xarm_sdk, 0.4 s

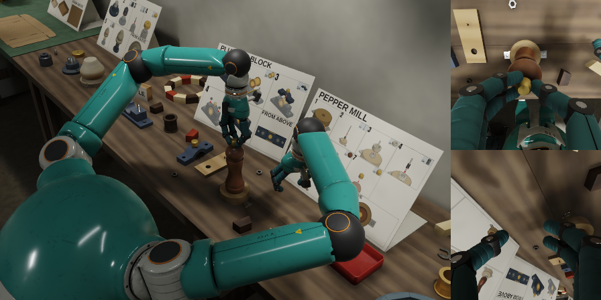R 560 -110 118, 16 32 -93, -88 47 0, 44, tips 0 -31 146, 12 30 147, -12 30 147. L 499 50 202, 0 0 -100, -8 -100 0, 9, tips 0 14 145, 12 -11 145, -12 -14 147. Base. Camera -212 -753 930, 52 63 -58, 76 -65 -1
right.set_servo_cartesian([559.8, -110.4, 118.0, 179.8, 21.0, -117.9])
right.set_gripper_position(293)
right.move_thumb(0.0, -30.7, 145.8)
right.move_index(11.5, 30.0, 146.9)
right.move_middle(-11.5, 29.8, 147.1)
left.set_servo_cartesian([499.5, 49.9, 202.0, -179.8, 0.1, -4.7])
left.set_gripper_position(62)
left.move_thumb(0.0, 13.6, 145.1)
left.move_index(11.5, -11.3, 145.4)
left.move_middle(-11.5, -14.0, 146.5)
base.move(0.0, 0.0, 0.0)

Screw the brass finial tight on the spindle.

right.set_servo_cartesian([559.5, -110.4, 118.0, 179.8, 21.0, -117.9])
right.set_gripper_position(294)
right.move_thumb(0.0, -30.8, 145.8)
right.move_index(11.5, 30.1, 146.8)
right.move_middle(-11.5, 29.9, 147.0)
left.set_servo_cartesian([498.7, 51.9, 202.2, -179.8, 0.0, -59.3])
left.set_gripper_position(0)
left.move_thumb(0.0, 1.8, 140.0)
left.move_index(11.5, -4.9, 142.7)
left.move_middle(-11.5, -3.3, 141.7)
base.move(-0.1, 0.0, 0.0)
